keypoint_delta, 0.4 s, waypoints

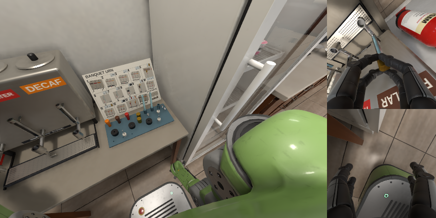R 128 1084 198, 15 99 4, 79 -9 -61, 126, tips 18 -74 147, 18 74 147, -18 74 147, -18 -74 147. L -734 358 180, -19 90 39, -95 -26 14, 0, tips 21 0 142, 18 -11 146, -18 -1 143, -18 11 147. Base. Head -26 50. Camera 1406, 0 77 64, 100 0 0

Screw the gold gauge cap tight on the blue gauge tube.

R500500500t500500500i500500500m500500500r500500500 L500502499505493516485501491t498505501i500511495m500501498r500489494 B500500500
